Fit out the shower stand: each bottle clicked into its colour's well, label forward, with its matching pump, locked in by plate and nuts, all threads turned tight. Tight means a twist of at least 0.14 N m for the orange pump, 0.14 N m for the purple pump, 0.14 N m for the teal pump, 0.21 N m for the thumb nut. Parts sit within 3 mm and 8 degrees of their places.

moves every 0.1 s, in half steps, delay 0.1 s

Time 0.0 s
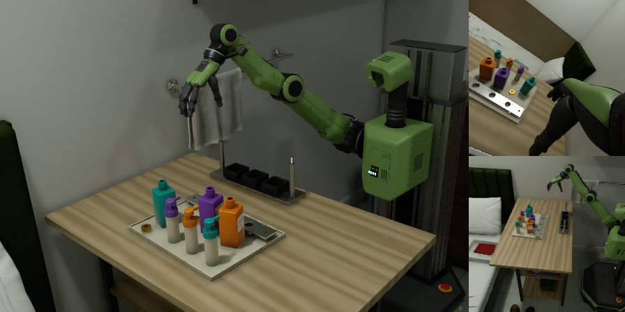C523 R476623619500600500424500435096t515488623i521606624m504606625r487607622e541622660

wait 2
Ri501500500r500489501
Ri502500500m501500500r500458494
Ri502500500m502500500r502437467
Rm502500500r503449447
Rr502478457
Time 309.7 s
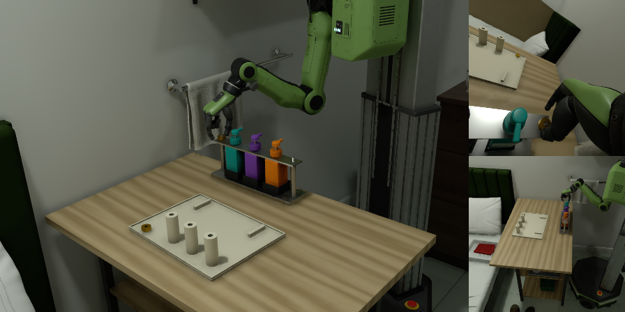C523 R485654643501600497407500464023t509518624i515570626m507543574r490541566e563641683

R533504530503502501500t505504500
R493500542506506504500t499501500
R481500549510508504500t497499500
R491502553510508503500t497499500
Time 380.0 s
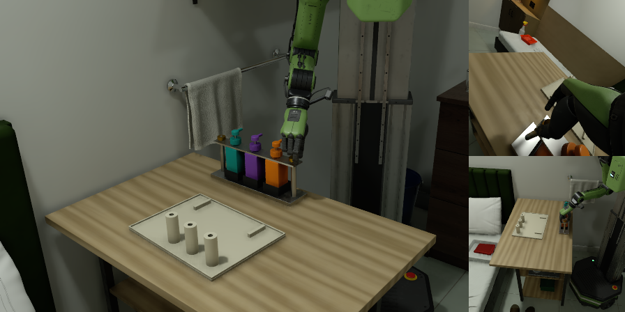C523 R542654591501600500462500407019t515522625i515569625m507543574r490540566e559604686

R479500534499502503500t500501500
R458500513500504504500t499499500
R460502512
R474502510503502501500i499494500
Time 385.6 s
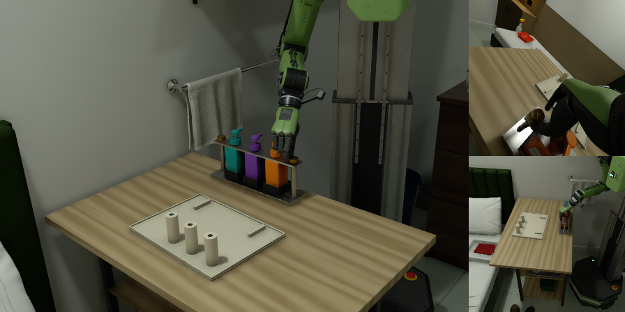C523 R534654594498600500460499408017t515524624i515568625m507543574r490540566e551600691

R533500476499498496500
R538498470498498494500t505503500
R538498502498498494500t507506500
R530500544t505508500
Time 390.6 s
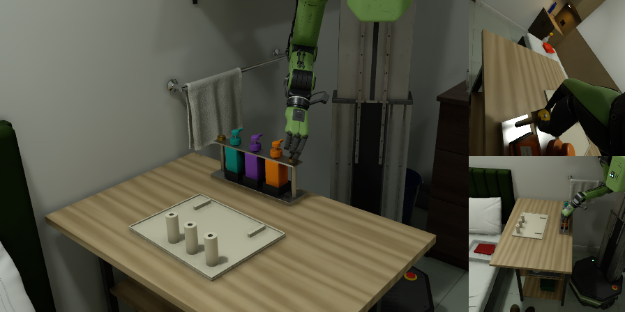C523 R538655595477597501495500400011t516529624i515565625m507544568r490540560e559601691

R497498499497536475500i504478492m500500497r500501498
R496498500494540474500
R494498500491540473500m500501498r500501498
R494498500490542474500
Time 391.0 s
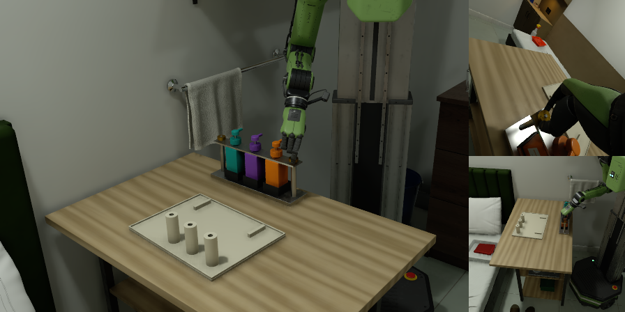C523 R538655595491600502473500404010t513529624i516564625m507544565r490541557e556601690

R494498502487542473500t507523492m500501498r500501499
R493498503484542472500
R494500502487532477500
R496498501493516488500
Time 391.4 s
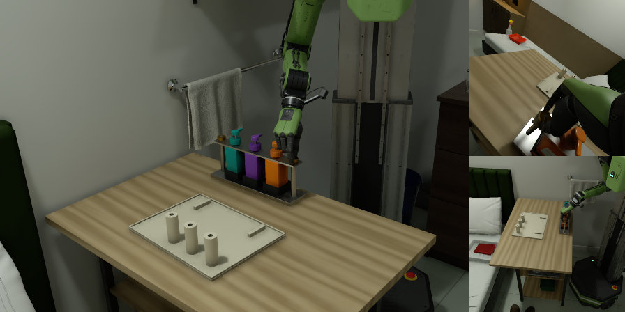C523 R538655595510599493446499416010t510529623i517564625m507545562r490543556e553599693

R498498501499506496500t511523492
hold
hold
hold
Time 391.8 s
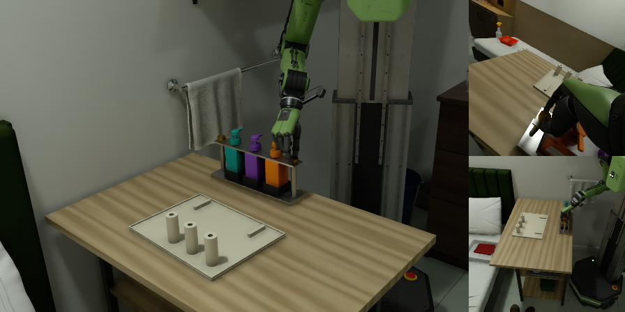C523 R538655595515598489440500420010t510530623i517564625m507545562r490543556e552599694

Rt512523492
hold
R497498499
hold
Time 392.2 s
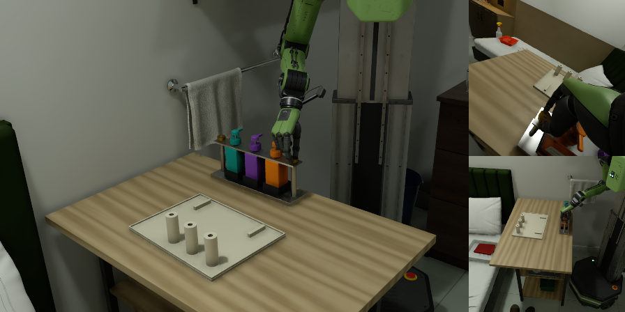C523 R538655595515598489440500420010t511529624i517564625m507545562r490543556e552599694

Rt512523492i502480493
hold
hold
Rt506512497i501490497
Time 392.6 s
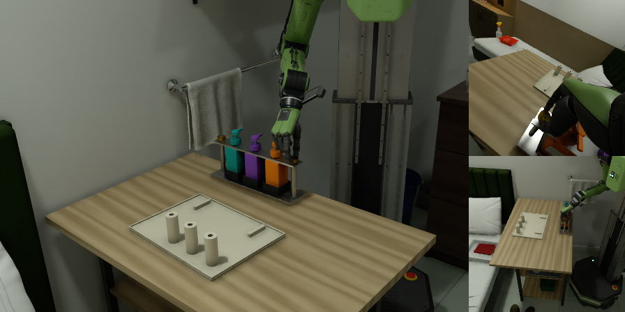C523 R538655595515598489440500420010t513529624i516564625m507545562r490543556e552599694

Rt498500500i501500500
Rt498499500i500501500
Rt499498500i500503500
Rt501498500i500503500
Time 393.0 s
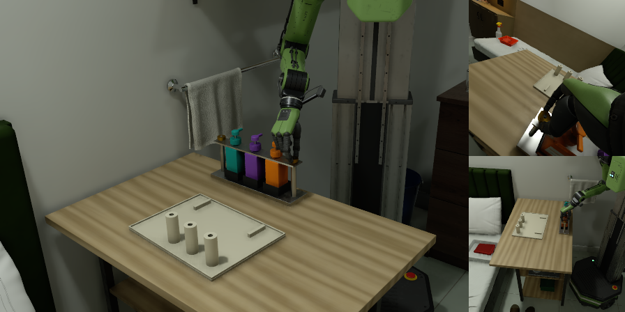C523 R538655595515598489440500420013t512527624i517565625m507545562r490543556e552599694

hold
Ri500499500
Ri500499500
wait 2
R502500499506488509500
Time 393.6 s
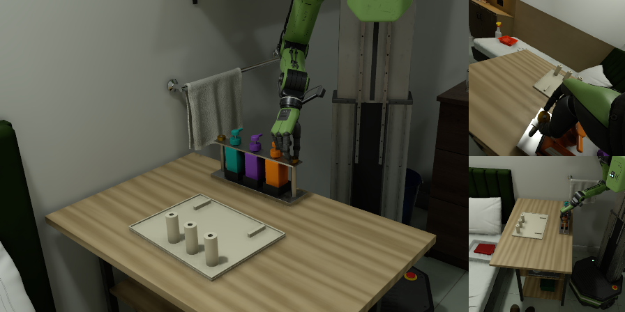C523 R537655595515598489440500420016t513525624i517567625m507545562r490543556e552599694

R504498499513468523500
R507498495518452534500t501499500i499501500m500499504r500499504
R509500496517446536500i499502500m500498507r500498506
R510500498512444536500t502499500m500498508r500497507
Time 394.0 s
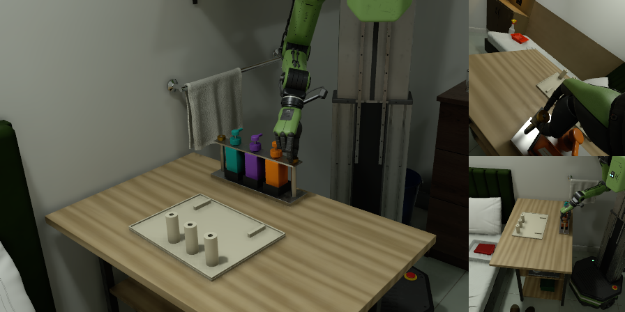C523 R537655595503600498457499410016t513525624i517567625m507545563r490542557e554600691

R509500501509444538500i499502500m499500506r500499505
R507500501506456530500m499501504r500500504
R504502500501478514500m500500502
Rm500500502
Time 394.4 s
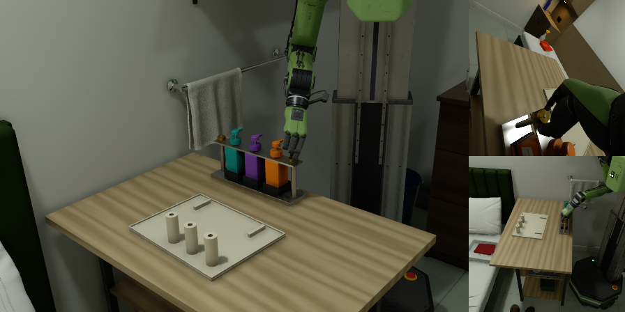C523 R538655595478598502492500400017t515524624i515569625m506543571r490540564e558601691

R500500500500500500500m500500502r500500501
hold
hold
hold
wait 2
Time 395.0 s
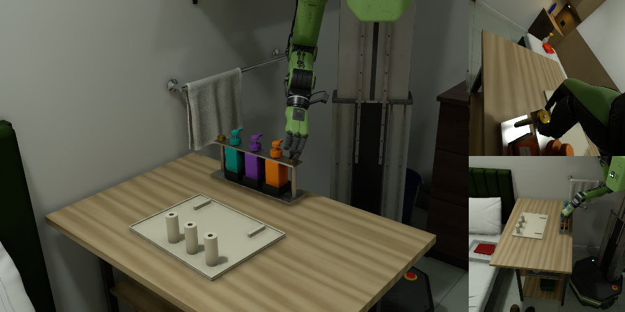C523 R538655595476597501495500400017t515524624i515570625m506543574r490540566e559601691

R502502499
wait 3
Rt500504500i500496500
hold
Rt500504500i500496500
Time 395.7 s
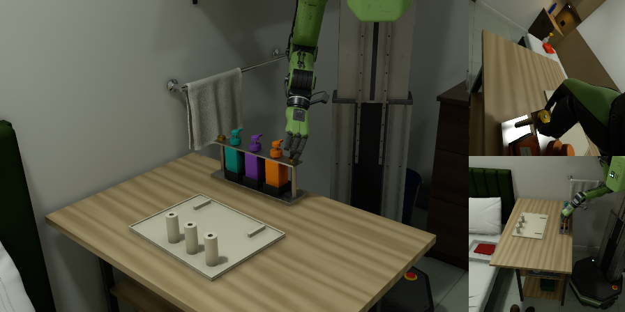C523 R538655595476597501495500400015t515525624i515568625m506543574r490540566e559601691

Rt501500500i499500500
Rt501508498i501492498m500500499r500500499
R500500500t501514496i502487496m500500497r500500497
Rt501511497i502491497
Rt501511498i501491498m500500497r500500497
Ri501490498m500500497r500500497
Rt502512497m500500497
